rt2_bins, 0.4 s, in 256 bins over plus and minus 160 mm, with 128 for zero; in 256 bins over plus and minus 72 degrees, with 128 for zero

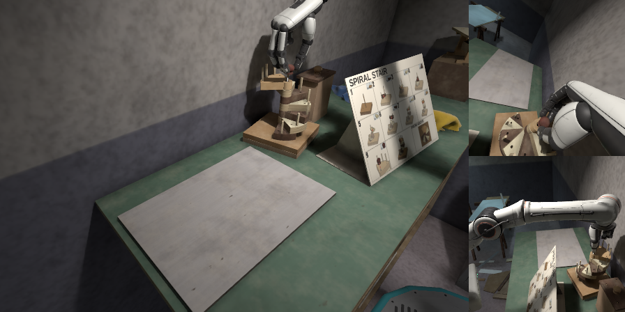R 765 -195 1105, -1 0 -100, 67 74 -1, 19, tips 21 46 176, 34 86 177, 9 86 177, -15 61 79, -31 59 72. Base. Camera 525 635 1349, 38 -73 -56, -89 -46 -1

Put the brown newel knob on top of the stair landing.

0 128 129 128 128 128 128 247 128 130 127 128 127 128 128 128 127 128 128 128 128 128 128 128 128 128
